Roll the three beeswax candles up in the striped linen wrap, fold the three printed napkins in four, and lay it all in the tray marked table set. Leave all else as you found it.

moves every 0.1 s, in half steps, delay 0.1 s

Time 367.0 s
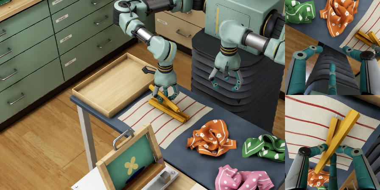C542 R508813595500600500582500558019t500477646i512509643m489509643e468745652 L563780576500600500404500471060t500538647i533481647m468481647e621724536

R512514493497468499500
R506516499
R503520501
R501522502500498500500
R501516502
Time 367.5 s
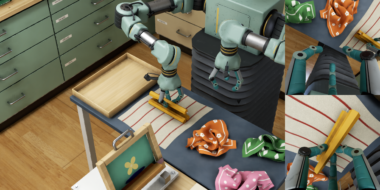C542 R511816593500600499568500573019t500477646i512509643m489509643e470747649 L563780576500600500404500471060t500538647i533481647m468481647e621724536

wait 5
R499498503
hold
hold
R500498504
R500500504
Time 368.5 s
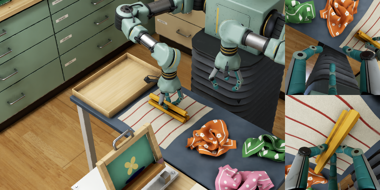C542 R510819593500600500568500573019t500477646i512509643m489509643e470748649 L563780576500600500404500471060t500538647i533481647m468481647e621724536

R500502504
R499504503
R501504502
R501506502
R501506502
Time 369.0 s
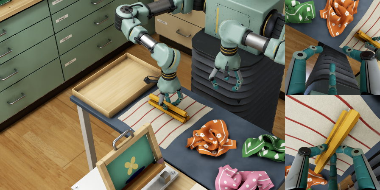C542 R510820593500600500568500573019t500477646i512509643m489509643e470749649 L563780576500600500404500471060t500538647i533481647m468481647e621724536

R501506502
R500504504
R500504504
R500504504
hold
